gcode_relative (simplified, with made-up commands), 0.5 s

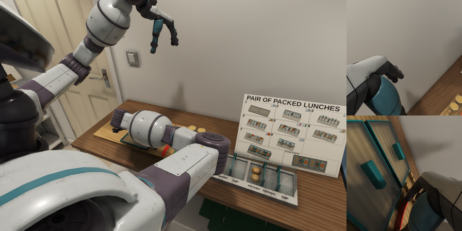R 587 209 32, 18 -55 -82, 96 29 2, 51, tips 21 9 154, 22 107 155, 9 55 87. L 720 243 487, 0 0 -100, -100 0 0, 119, tips 22 14 152, 30 -130 154, 6 -130 154. Base. Camera 88 -388 716, 59 57 -57, 66 -75 -6

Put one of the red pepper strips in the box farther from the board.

T1 G91 G1 X-13.8 Y-9.1 Z1.1 A28.5 B3.8 C5.6 S48.7
M100 (base) 0.1 0.0 0.0
